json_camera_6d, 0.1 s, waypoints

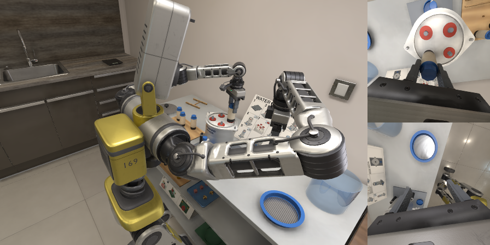R 319 55 717, -2 85 53, -44 46 -77, 88. L 257 -72 1059, -2 85 52, -26 -51 82, 39. Base. Camera 767, 3 -85 -53
{"right": {"position": [0.319, 0.055, 0.717], "rotation": [0.899, 0.249, -0.360, -0.437, 0.464, -0.771], "gripper": 0.088}, "left": {"position": [0.257, -0.072, 1.059], "rotation": [-0.965, 0.122, -0.234, -0.263, -0.508, 0.820], "gripper": 0.039}, "base": [0.000, 0.000, 0.000]}

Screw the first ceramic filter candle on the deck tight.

{"right": {"position": [0.318, 0.054, 0.717], "rotation": [0.900, 0.249, -0.357, -0.435, 0.466, -0.771], "gripper": 0.088}, "left": {"position": [0.256, -0.072, 1.059], "rotation": [-0.963, 0.122, -0.239, -0.267, -0.507, 0.820], "gripper": 0.000}, "base": [0.000, 0.000, 0.000]}
